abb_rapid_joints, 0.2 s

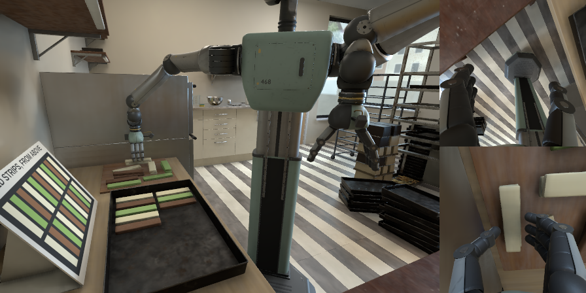R joints 83 123 -135 70 -43 18 7, -63 -759 54, -1 0 -100, 80 60 0, 43, tips 0 -31 144, 23 29 147, 0 29 147, -23 30 147. L joints 127 38 -124 139 -62 11 -85, 360 174 276, 0 0 -100, 0 -100 0, 126, tips 0 76 145, 23 -74 147, 0 -74 147, -23 -74 147. Torso joints 834. Base. Camera 1014 14 472, -93 -25 -27, -27 96 2
T_ROB_R: MoveAbsJ [83.4,123.5,-134.6,70.1,-42.7,18.5,6.6], vmax, fine, tool0;
T_ROB_R: g_MoveTo 42.9;
T_ROB_R: Set_thumb [0.0,-31.2,144.5];
T_ROB_R: Set_index [23.0,29.1,146.5];
T_ROB_R: Set_middle [0.0,29.4,146.6];
T_ROB_R: Set_ring [-23.0,29.6,146.7];
T_ROB_L: MoveAbsJ [126.5,38.0,-124.5,139.5,-62.4,11.0,-84.5], vmax, fine, tool0;
T_ROB_L: g_MoveTo 126.1;
T_ROB_L: Set_thumb [0.0,75.7,144.9];
T_ROB_L: Set_index [23.0,-74.0,146.6];
T_ROB_L: Set_middle [0.0,-74.0,146.6];
T_ROB_L: Set_ring [-23.0,-74.0,146.6];
Set_torso [834.4];
Set_base [0.0,0.0,0.0];

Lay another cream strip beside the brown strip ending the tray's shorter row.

T_ROB_R: MoveAbsJ [85.7,123.4,-137.2,69.1,-41.5,18.1,6.8], vmax, fine, tool0;
T_ROB_R: g_MoveTo 34.8;
T_ROB_R: Set_thumb [0.0,-27.9,144.5];
T_ROB_R: Set_index [23.0,24.1,146.5];
T_ROB_R: Set_middle [0.0,24.4,146.6];
T_ROB_R: Set_ring [-23.0,24.6,146.8];
Set_base [-0.2,-0.1,0.0];
